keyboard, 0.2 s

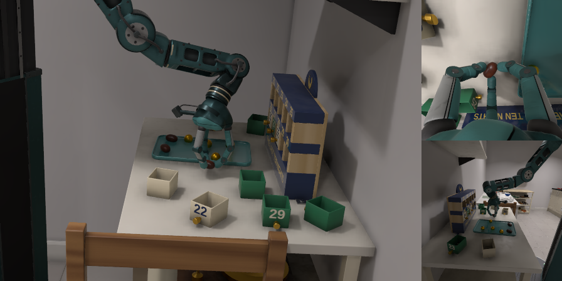R 36 548 1325, -1 100 -8, 63 6 77, 24, tips 0 -20 153, 18 10 152, -17 10 152. Base. Camera 583, 2 35 94, 100 -7 0

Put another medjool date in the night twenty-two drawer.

> d5 f2 s20 i1 e14 l1 x15
